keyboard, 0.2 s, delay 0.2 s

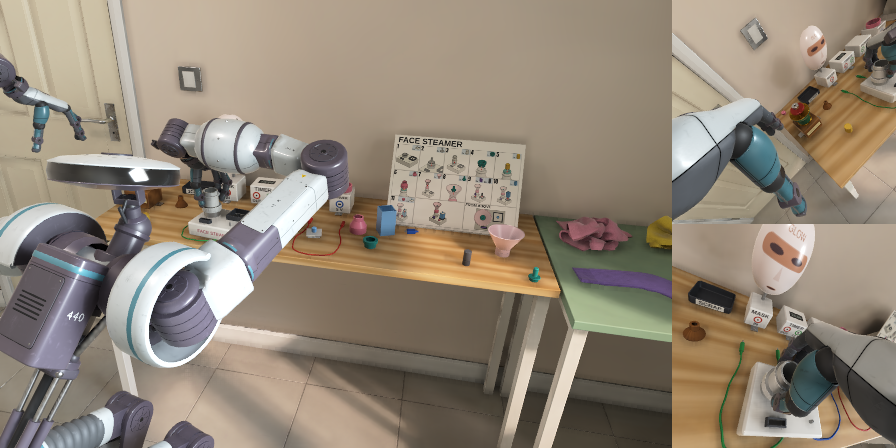R -377 619 1412, 0 100 0, 58 0 82, 49, tips 20 23 153, 34 92 155, 9 92 155. L -816 448 1420, 0 100 0, -47 0 -88, 119, tips 21 14 152, 30 -130 154, 6 -130 154. Base. Camera 722, 1 44 90, 100 -3 0

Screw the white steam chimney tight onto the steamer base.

R> q20 x1
